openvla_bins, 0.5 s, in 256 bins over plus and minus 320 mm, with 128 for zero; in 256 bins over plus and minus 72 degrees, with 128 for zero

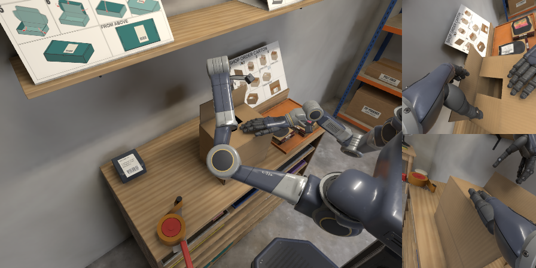R 261 30 1027, -39 74 55, -92 -34 -20, 29, tips 56 104 74, 27 143 97, 4 153 102, -17 143 100, -40 120 87. L 102 -135 967, 0 71 70, -28 67 -68, 92, tips 15 7 124, 21 -100 126, 4 -100 125, -12 -101 121, -27 -97 106. Base. Camera 932, 0 -71 -70

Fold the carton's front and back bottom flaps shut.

128 128 128 128 128 128 77 128 128 128 128 128 128 128 128 128 128 129 127 128 129 127 111 127 128 121 89 87 245 128 128 128 128 128 128 128 128 128 128 128 128 128 128 128 128 128 128
